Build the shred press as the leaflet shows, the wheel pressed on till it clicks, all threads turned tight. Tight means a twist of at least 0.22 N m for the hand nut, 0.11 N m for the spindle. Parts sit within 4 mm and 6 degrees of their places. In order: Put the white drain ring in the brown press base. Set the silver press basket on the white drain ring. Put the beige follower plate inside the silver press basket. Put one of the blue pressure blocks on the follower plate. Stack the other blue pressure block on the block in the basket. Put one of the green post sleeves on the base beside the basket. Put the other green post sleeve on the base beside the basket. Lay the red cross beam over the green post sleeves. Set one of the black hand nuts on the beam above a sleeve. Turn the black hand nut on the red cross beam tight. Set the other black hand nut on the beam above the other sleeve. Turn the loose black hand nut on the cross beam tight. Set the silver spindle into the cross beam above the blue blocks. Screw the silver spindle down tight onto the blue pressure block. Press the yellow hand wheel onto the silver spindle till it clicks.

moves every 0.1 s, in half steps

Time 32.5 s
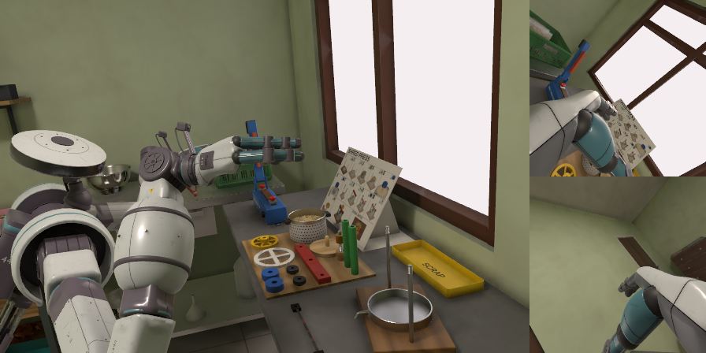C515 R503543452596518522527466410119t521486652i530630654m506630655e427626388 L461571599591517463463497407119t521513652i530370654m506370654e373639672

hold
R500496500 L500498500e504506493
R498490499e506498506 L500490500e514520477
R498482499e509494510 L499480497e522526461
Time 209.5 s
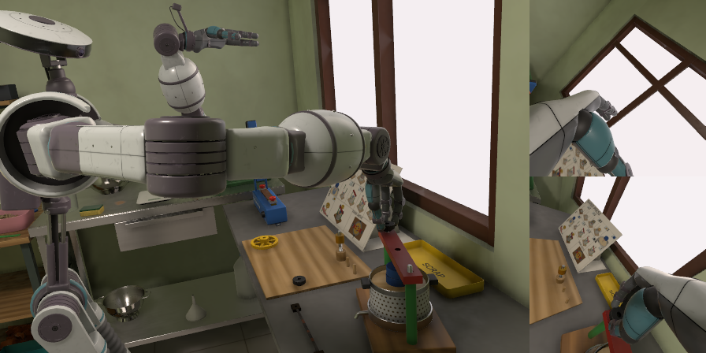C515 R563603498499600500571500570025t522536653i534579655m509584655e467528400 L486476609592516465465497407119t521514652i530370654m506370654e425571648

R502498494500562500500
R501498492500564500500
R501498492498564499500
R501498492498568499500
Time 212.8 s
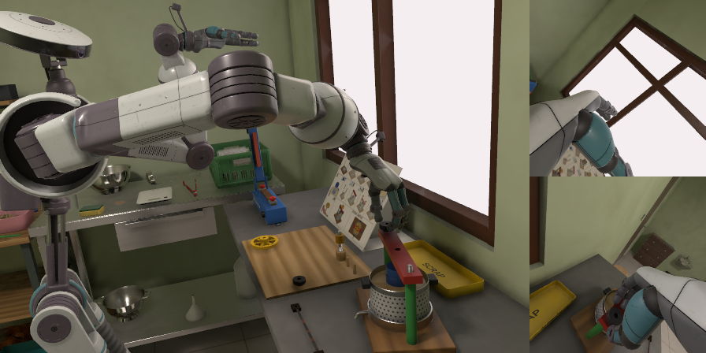C515 R564602498499600499546500411044t521526653i534590654m509590654e487509435 L486476609592517464464497407119t521514652i530370654m506370654e425572648

R499500497501394498500e450514392
R499500497503394499500
R499502496503396499500
R501496496503402499500
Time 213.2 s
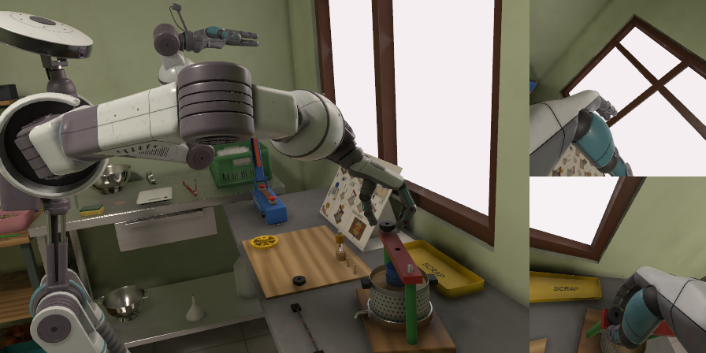C515 R564602498499600499595500470044t521526653i534590654m509590655e477513414 L486476609592516464464497407119t521514652i530370654m506370654e425572648

R499498497503408499500e450512430
R501500498503418499500
R503500499503430499500
R503504497502438501500
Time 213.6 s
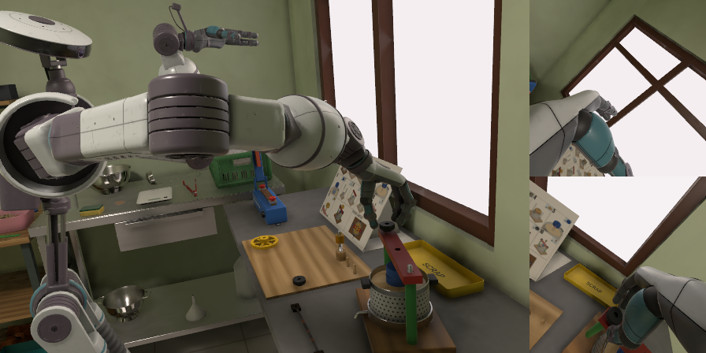C515 R564602498500600498595500531044t521526653i534590654m509590655e469515403 L486476609592516465464497407119t521514652i530370654m506370654e425572648

R503502497504442501500
R503502497504444501500e494506492
R503502497502446501500
R503500499500446500500e503532499
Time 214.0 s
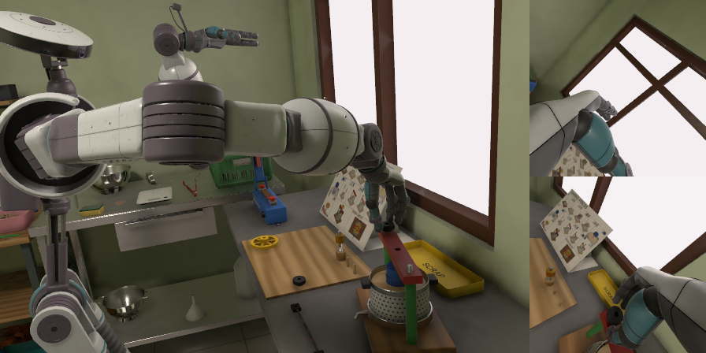C515 R564602497500600499574500567044t521526653i534590654m509590655e468517402 L486476609592517465465497407119t521514652i530370654m506370654e425572648

R503500499502446501500e506552502
R503504499501442503500e511558510
R503506499501438503500
R503506499499436502500
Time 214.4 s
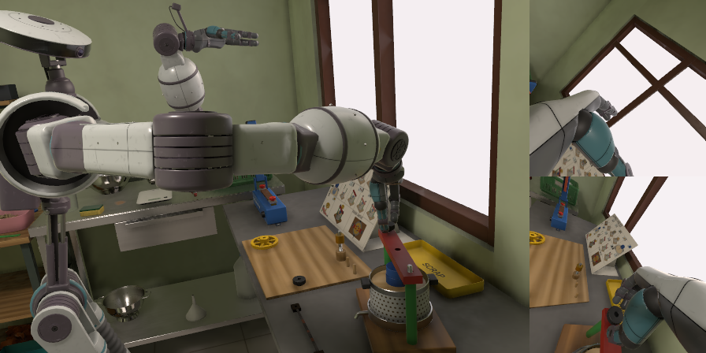C515 R564602497500600500538500592044t521526653i534590654m509590655e470527404 L486476609592517465465497407119t521514652i530370654m506370654e425572648

R502502501500428500500
R499504502499418502500
R499506502499416502500
R501504503497420501500e553512581
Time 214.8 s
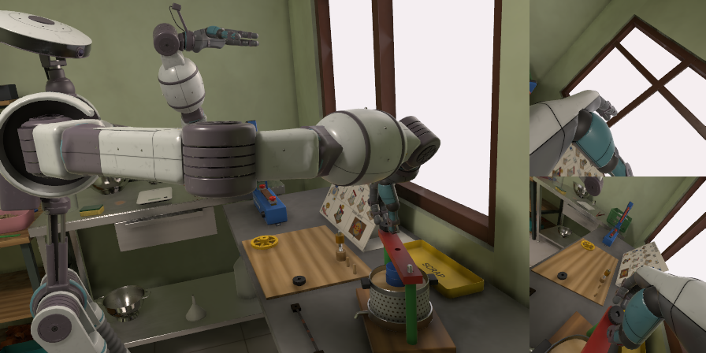C515 R564603497501600501481499598043t521526653i534590654m509590655e479533415 L486476609592517465465497406119t521514652i530370654m506370654e425571648

R502504501497440501500
R501500503497472503500
hold
R499498497
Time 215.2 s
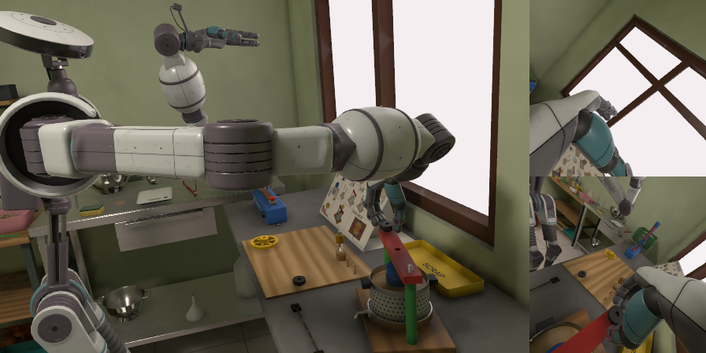C515 R565603498500600501455499589043t521526653i534590654m509590655e484534424 L487476609592517465465497407119t521514652i530370654m506370654e425571648

hold
R500502500500500500500
Rt500501500i500499500m500498499
Rt500504500i500496500m500494499
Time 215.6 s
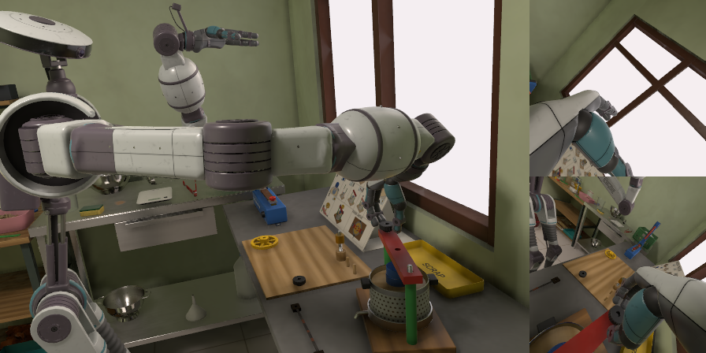C515 R564603497500600500456500590043t521526653i534590654m509590655e484534424 L486476609592517465465497407119t521514652i530370654m506370654e425571648

Rm500495500
Rt500504500i500496500m500496500
Rt500503500i500496500m500496500
Rt500503500i500496500m500495500
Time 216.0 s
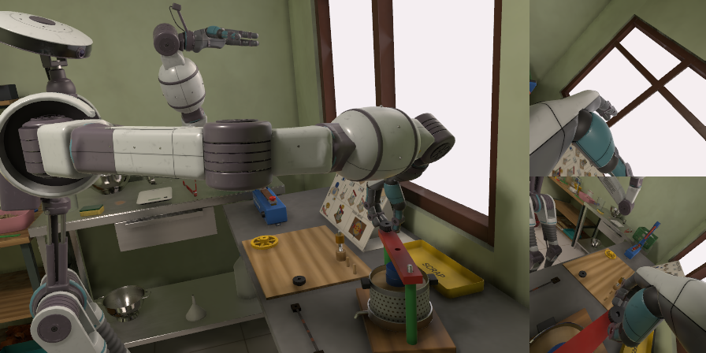C515 R564603497500600500456500590033t522530653i534585654m509584654e484534424 L486476609592516465465497407119t521514652i530370654m506370654e425571648

R500500500t500503500i500496500m500501500
Rt500503500i500496500m500501500
Rt500499500i500496500
Rt500502500i500499500m500497500
Rt500508499i499497499m500494499
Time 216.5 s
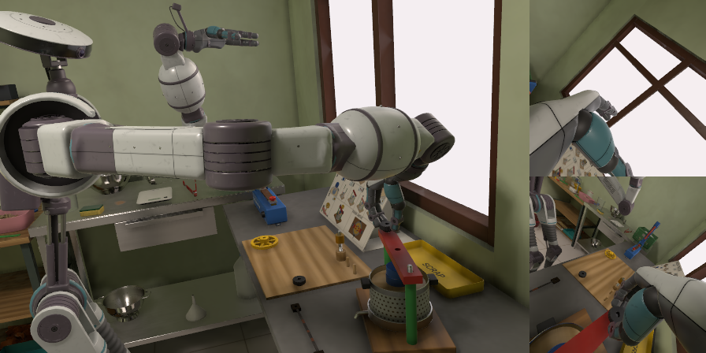C515 R564603497500600500456500590030t522532653i534581655m509584655e484534424 L486476609592517465465497407119t521514652i530370654m506370654e425571648

Rt501514497i499494498m500492497
Rt501511497
Rt500511497i499493498m499492497
Rm499492498
hold
R501500498500506500500t501512498
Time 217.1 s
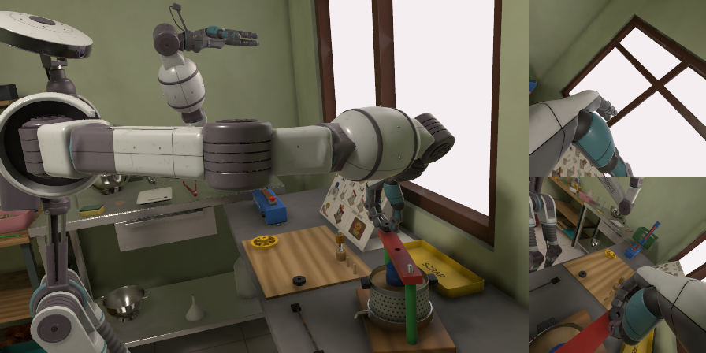C515 R564603497500600500456500590026t522534653i534581654m509582655e484534424 L486476609592517465465497407119t521514652i530370654m506370654e425571648

R501498498500530500500t501511498i499494499
R501498498500558500500t501513497i499493498e466488440
R499498497500578500500t501515496i499492498m500491497
R499498497503586499500t500516496i499491498m500490497
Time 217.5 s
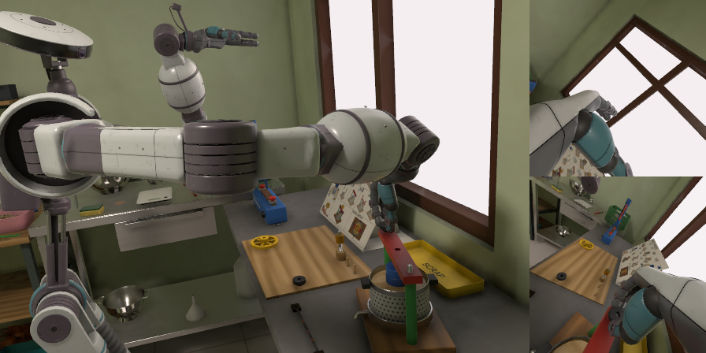C515 R564603497499600499499501600026t522535653i534581654m509582655e478532414 L486476609592516464464497407119t521514652i530370654m506370654e425572648

R501498498503582499500e450480435
R501498498503572499500
R501498498503566499500
R501498498503562499500
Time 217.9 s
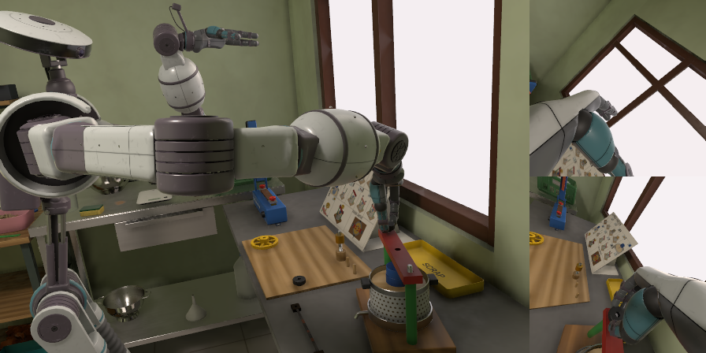C515 R564603498499600500550501586026t522535653i534580655m509582655e470528403 L486476609592516465465497407119t521514652i530370654m506370654e425572648

R501498498501560498500e480476478
R501498498501558498500
R501498498501558498500
R501498498501560498500
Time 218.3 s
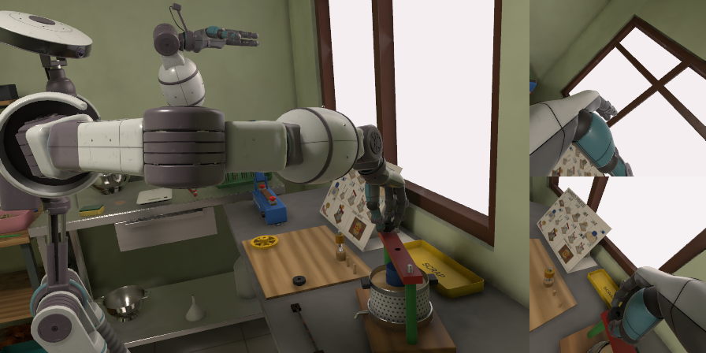C515 R564603498499600500582500557026t522535653i534580655m509582655e467524400 L486476609592516465465497407119t521514652i530370654m506370654e425572648

R501498498500562500500
R501498498500564500500
R501498498498568499500
R501498498498576499500
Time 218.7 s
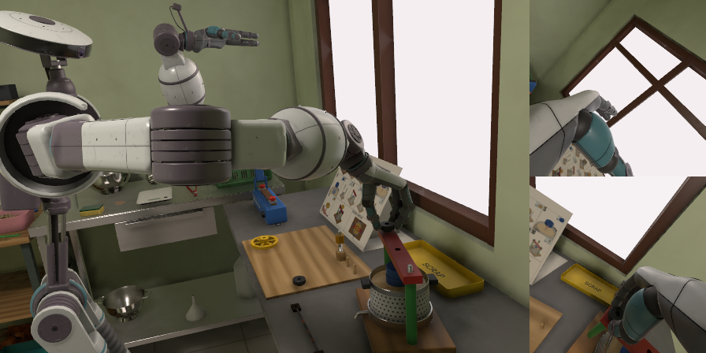C515 R564603498499600501598501518026t522535653i534580655m509582655e469524402 L486476609592517465465497407119t521514652i530370654m506370654e425571648

R501498498500584500500e537494546
R501498498500594500500
R500498500498602499500e557494581
R500498500497606501500
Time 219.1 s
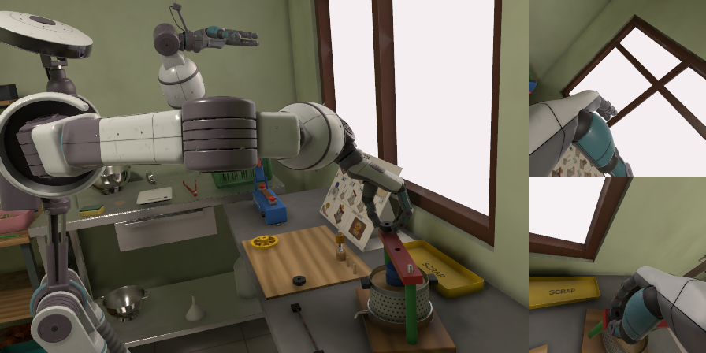C515 R564603498500600501582501443026t522534653i534580655m509582655e478524415 L486476609592517465465497406119t521514652i530370654m506370654e425571648

R501498498497606501500e556500597
R501498498497606501500
R499498497497606501500e544512595
R498500499499606502500t501518495i499494498m499491496e539498596
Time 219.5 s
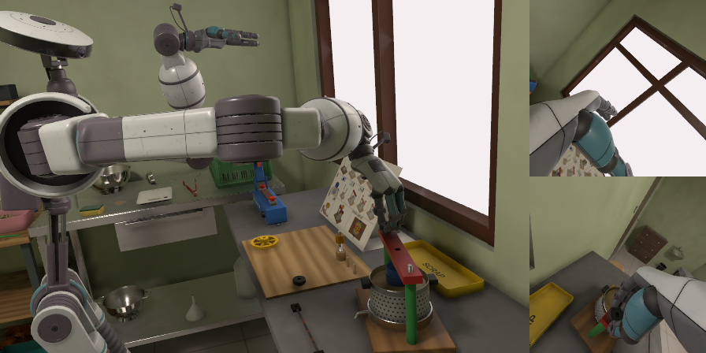C515 R564603498501600501517501401026t522534653i534579655m509581655e489526434 L487476609592517465465497406119t521514652i530370654m506370654e425571648

R498502499499604504500e533470596
R498502499499594504500e525456589
R498502499497580501500e517462573
R498500499498550499500
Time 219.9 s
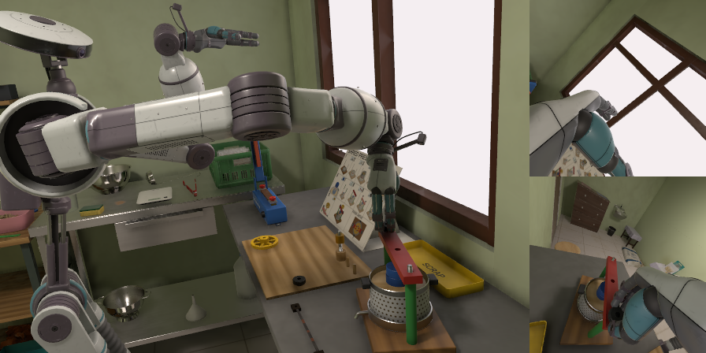C515 R564603498500600500453500412026t522534653i534579654m509581654e494518452 L487476609592517465465497406119t521514652i530370654m506370654e425571648

Re503494516
R498500499501502503500
hold
hold
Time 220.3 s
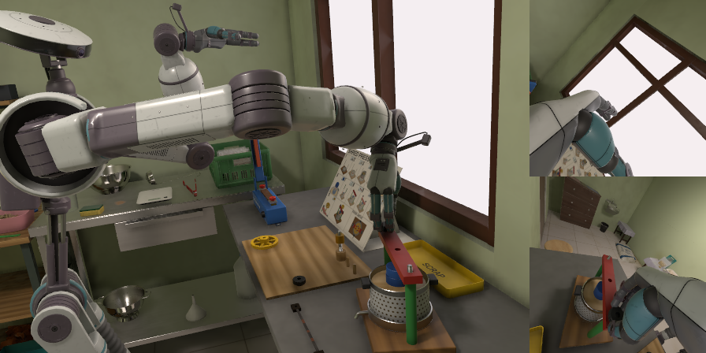C515 R564603498500600500450500413026t522534653i534579654m509581654e494518455 L487476609592517465465497407119t521514652i530370654m506370654e425572648

Rt501515496i499494498m500493497
Rt500506499i500498500m500497499
R498500499t500499500i500501500m499500500
Rm500501500
R498500499t500499500
Ri500501500m500501500
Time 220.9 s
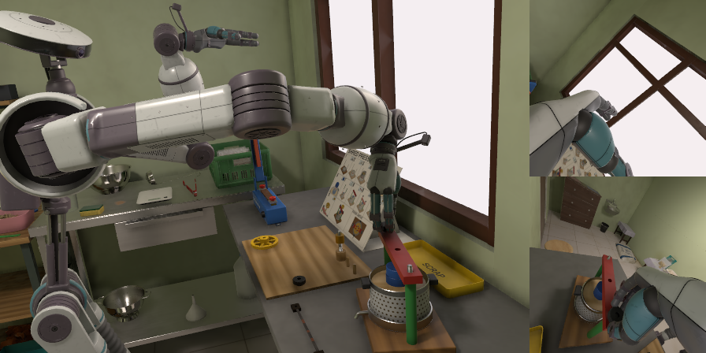C515 R564603498500600500450500413030t522531654i534581654m509582655e494518455 L486476609592517465465497407119t521514652i530370654m506370654e425572648

Rt499498500i500503500m500502500
Rt499495500i500508500m500506500
Rt499493500i500508500m500507500
Rt499496500
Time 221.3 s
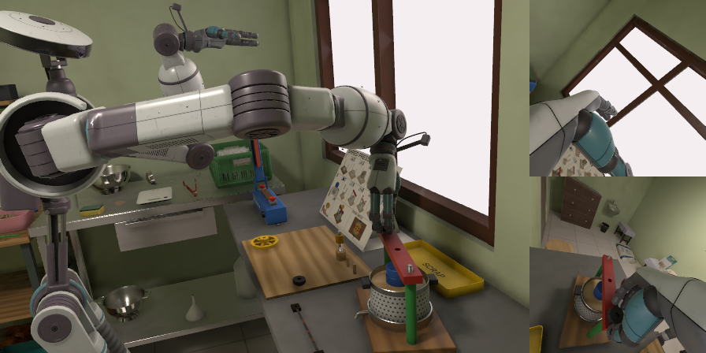C515 R564603498499600500451500413042t521526654i534589655m509589655e494518454 L486476609592517465465497407119t521514652i530370654m506370654e425572648

Rt500499500
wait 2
Ri499500500
hold
R500498500
R500496500500498500500
R500494500501476498500
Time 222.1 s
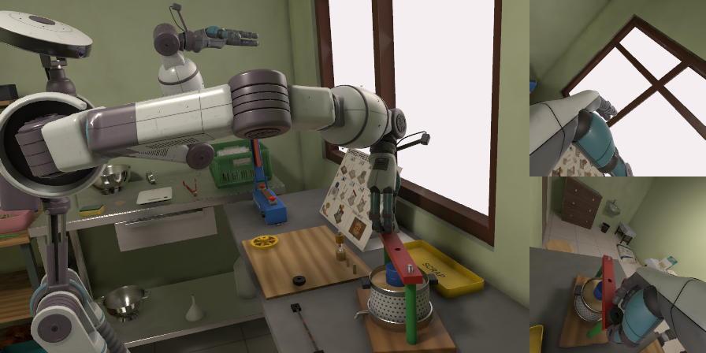C515 R564603498500600500453500412043t521526654i533590655m509590655e494518454 L486476609592517465465497407119t521514652i530370654m506370654e425572648

R500494500499446497500
R500496500498420499500e485466457
R497498501498402499500
R498498499500396500500e469468422
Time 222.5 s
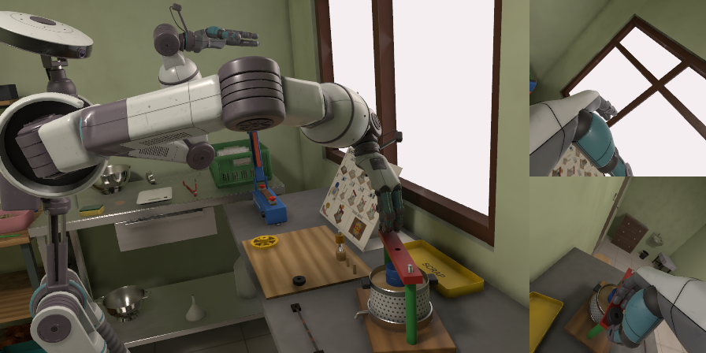C515 R564602498500600500514500401043t521526654i533590655m509590655e491512445 L486476609592517464464497407119t521514652i530370654m506370654e425572648

R498496499500394500500
R498498499501394498500
R498502499501394498500e451516390
R499500497503394499500
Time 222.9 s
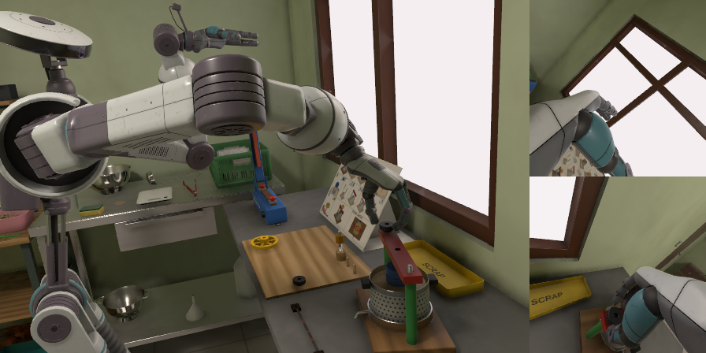C515 R564602498499600499580500440043t521526654i533590655m509590655e483510426 L486476609592516464464497407119t521514652i530370654m506370654e425572648

R499500497503394499500
R499500497503400499500e444516411
R501500498503406499500
R503498499503416499500
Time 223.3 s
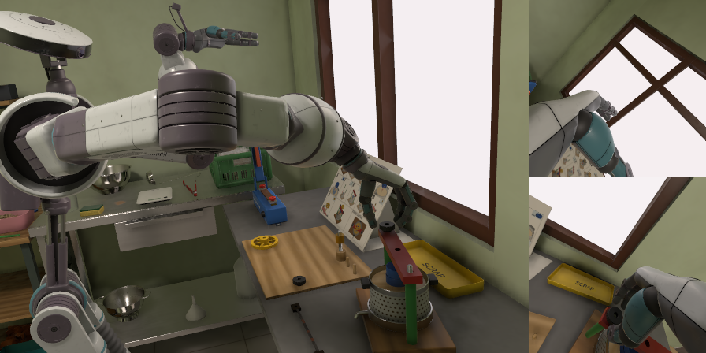C515 R564602498500600498600500501043t521526654i533590655m509590655e472514408 L486476609592516464464497407119t521514652i530370654m506370654e425572648

R501500496503428499500e470510463
R501502498504436501500
R503500499504440501500
R503502497502444501500
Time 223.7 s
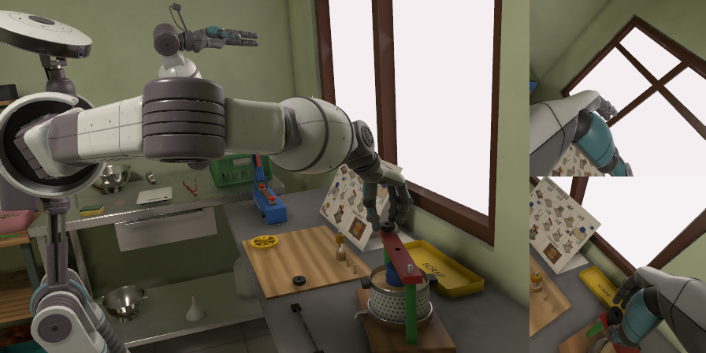C515 R564602497500600499584501554043t521526654i533590655m509590655e468516402 L486476609592517465465497407119t521514652i530370654m506370654e425572648

R503502499502446501500
R503502499502446501500e501536496
R504500499502446501500e504552499
R503504499502442501500e510558508
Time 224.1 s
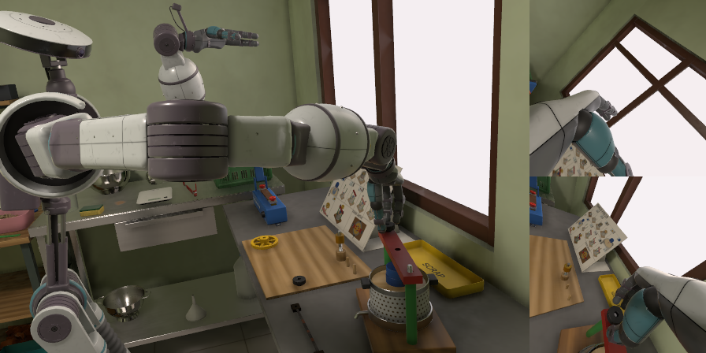C515 R564602497500600499556500583043t521526654i533590655m509590655e468523402 L486476609592517465465497407119t521514652i530370654m506370654e425572648

R502502501502438501500e519558519
R501504498499436502500
R500506500499430502500
R503502503499420502500
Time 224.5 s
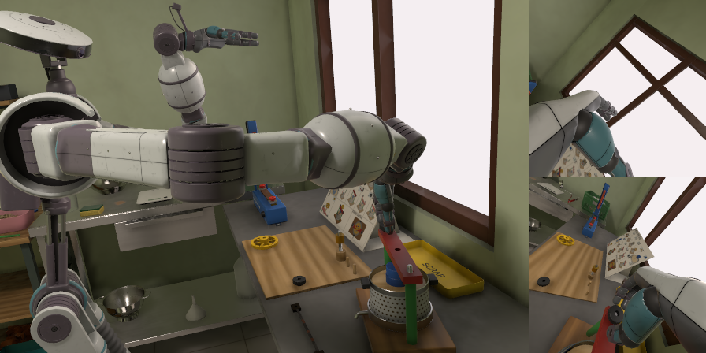C515 R564602497501600500508500600043t521526654i533590655m509590655e473532407 L486476609592516465465497407119t521514652i530370654m506370654e425571648

R501506503499416502500
R501506503499420502500
R502502501497436501500e543504572
R499500502497466501500
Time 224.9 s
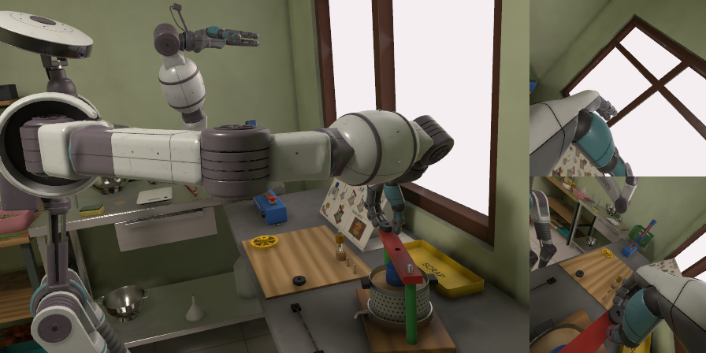C515 R564603497501600501460499592043t521526654i533590655m509590655e483536422 L487476609592517465465497406119t521514652i530370654m506370654e425571648

R500498500497490501500
hold
hold
hold
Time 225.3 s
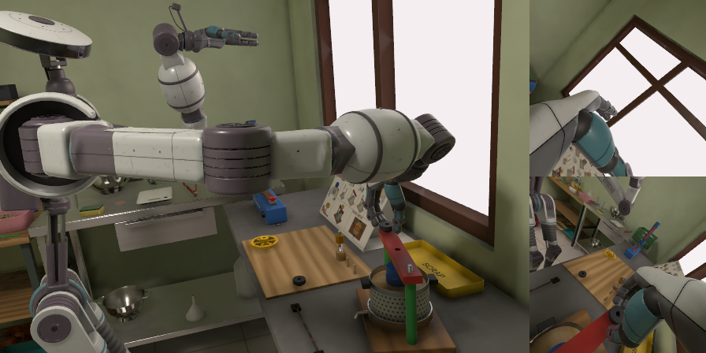C515 R564603497500600501456499590043t521526654i533590655m509590655e484536424 L486476609592516465465497407119t521514652i530370654m506370654e425571648

hold
R502502501
R500502500
hold
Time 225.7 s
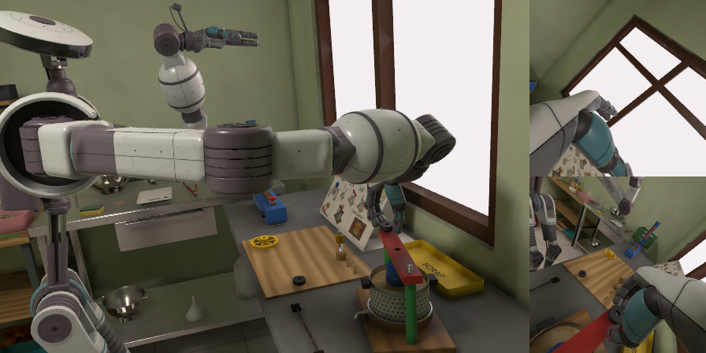C515 R564604497500600500456500590043t521526654i533590655m509590655e484536424 L486476609592517465465497407119t521514652i530370654m506370654e425572648

hold
hold
Rt500502500i500499500m500499500
Rt500506500i500496500m500495500
R500498500i500495500
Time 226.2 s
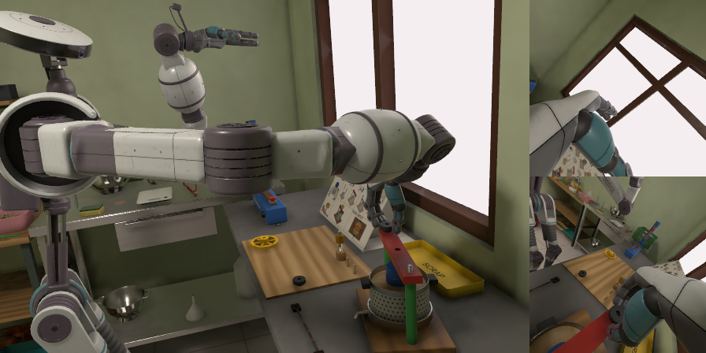C515 R564604497500600500456500590037t522529654i533587655m509587655e484536424 L486476609592517465465497407119t521514652i530370654m506370654e425572648

Rt500505500i500495500m500495500
Rt500505500i500495500m500495500
Rt500505500i500495500m500495500
Rt500501500i501500500m500499500
Rt500505498i500498499m500498498
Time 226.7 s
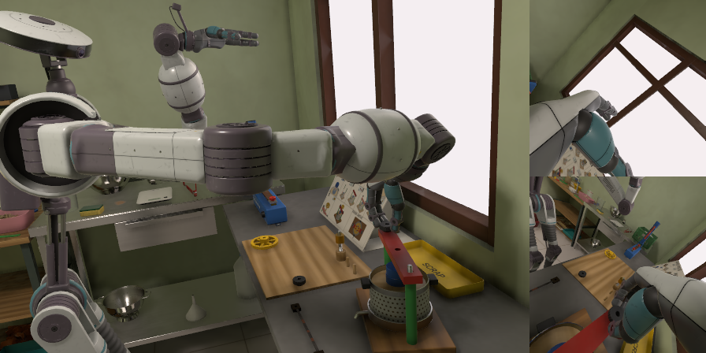C515 R564603497500600500456500590029t522533654i534583655m509583655e484536424 L486476609592517465465497407119t521514652i530370654m506370654e425571648

Rt501512496i499495498m500495497
Rt501515496i499492498m500493497
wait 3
R499500502
hold
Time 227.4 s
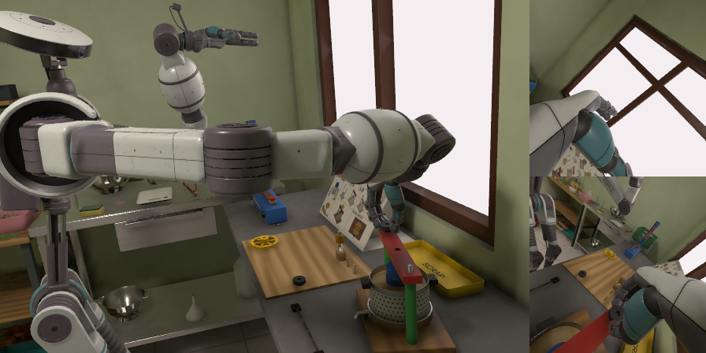C515 R564603497500600500456500590027t522535653i534582654m509582654e484536424 L486476609592517465465497407119t521514652i530370654m506370654e425571648

R500498500500524500500
R500498500500554500500
R498498499500576500500e454486425
R499496497503586499500t501515496m500493498
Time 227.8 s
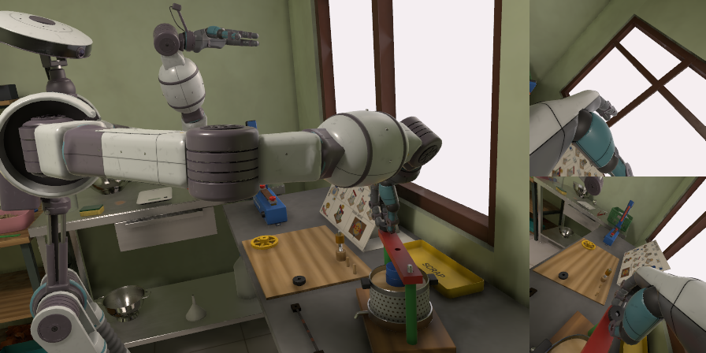C515 R564603497499600499497501600027t522535653i534582654m509582654e478534415 L486476609592516464464497407119t521514652i530370654m506370654e425572648

R500496500503584499500t502516496i498492498
R500496500503574499500e459478446
R500496500503566497500
R502496501501564496500
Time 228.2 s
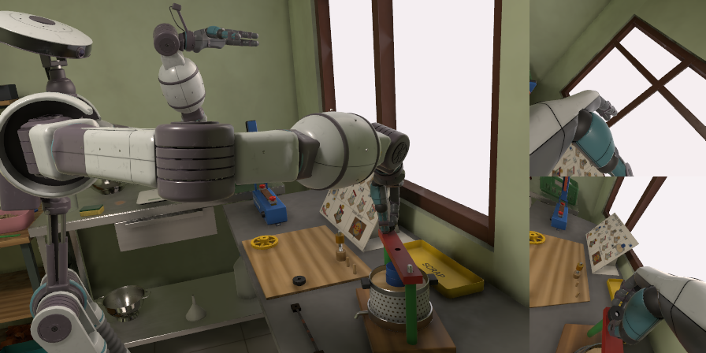C515 R564604497500600500549500587027t522535653i533583654m509582654e470530403 L486476609592517464464497407119t521514652i530370654m506370654e425572648

R502496501501562498500
R500496500503560499500
R502498501502558501500
R502498501500560500500
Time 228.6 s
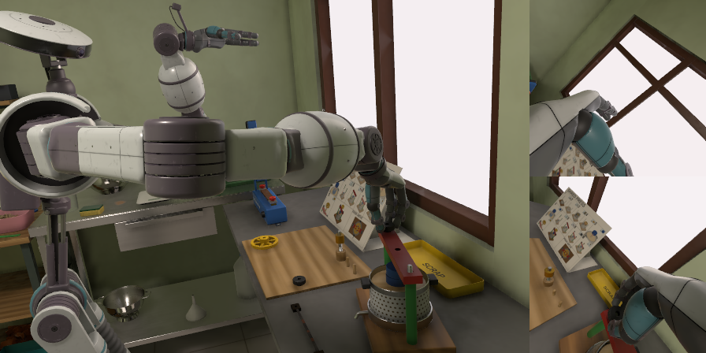C515 R564604497499600500582501557027t523535653i533582654m509581654e467528400 L486476609592516465465497407119t521514652i530370654m506370654e425571648

R502498501500562500500
R502496501501564498500
R502496501501568498500
R502498501500578500500e530494536
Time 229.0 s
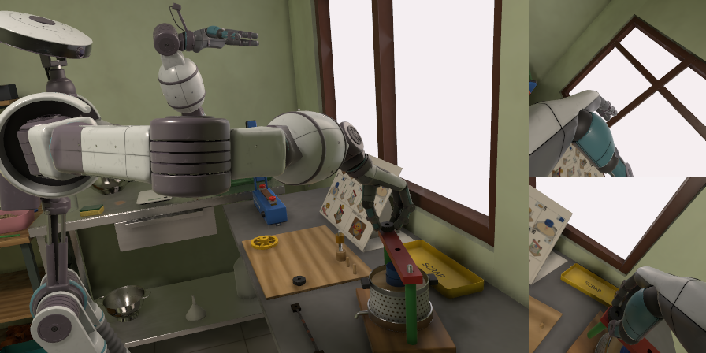C515 R564604498500600501599500512027t523535653i533582654m509581654e468528401 L486476609592517465465497407119t521514652i530370654m506370654e425571648

R502498501500590500500
R504498501497598501500e554494571
R504498501497604501500
R504498501497606501500e561498595
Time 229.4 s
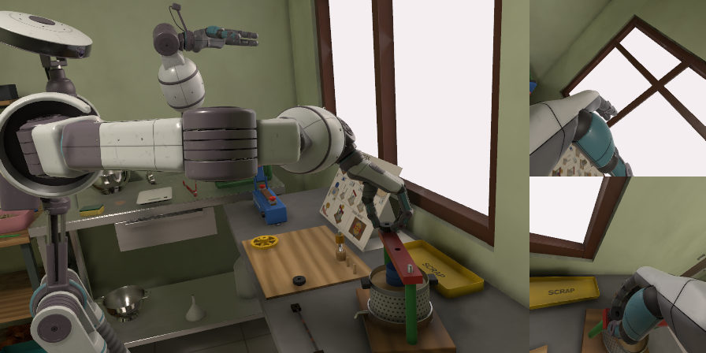C515 R564604498500600502582501442027t522534653i533582654m509581654e478527414 L486476609592517465465497406119t521514652i530370654m506370654e425571648

R502498501497608501500
R503498499497608503500e552508602
R503498499497608503500e546510600
R500500500499606504500e540486600
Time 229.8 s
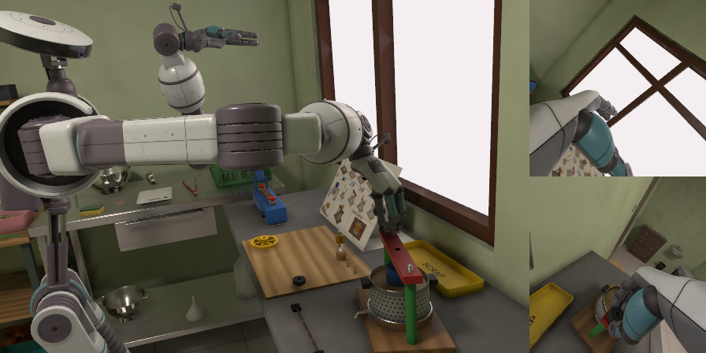C515 R564604498501600501516501401027t521534653i533581654m509581654e489529434 L486476609592517465465497406119t521514652i530370654m506370654e425571648

R500502500499604504500t503518495i500494498e534458598
R501500498499596504500e527450589
R501502498499580504500e519464574
R501500498499548504500
